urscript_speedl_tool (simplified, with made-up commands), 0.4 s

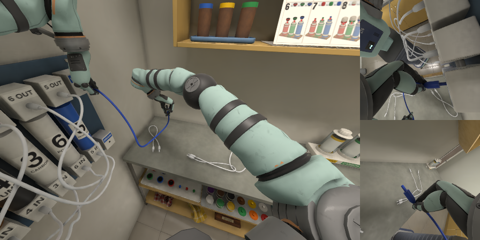R -57 343 497, 0 100 -4, 100 0 4, 0, tips 13 35 105, 14 45 106, 6 38 52. L -274 158 362, -16 81 57, -23 -59 77, 0, tips 7 -34 104, 17 -42 106, 4 -42 106. Base. Head -24 36. Camera 1509, 1 61 79, 100 -1 0

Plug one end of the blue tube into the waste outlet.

right: speedl(in_tool([0.000, 0.002, 0.000, 0.00, 0.00, 0.00]), a=5)
right: rq_move(255)
right: set_thumb([0.000, 0.000, 0.000])
right: set_index([0.000, 0.000, 0.000])
right: set_middle([0.000, 0.000, 0.000])
left: speedl(in_tool([0.010, 0.007, -0.001, 0.00, 0.00, 0.00]), a=5)
left: rq_move(255)
left: set_thumb([0.000, 0.000, 0.000])
left: set_index([0.000, 0.000, 0.000])
left: set_middle([0.000, 0.000, 0.000])
set_base([0.000, 0.000, 0.000])
set_head([0.00, 0.00])
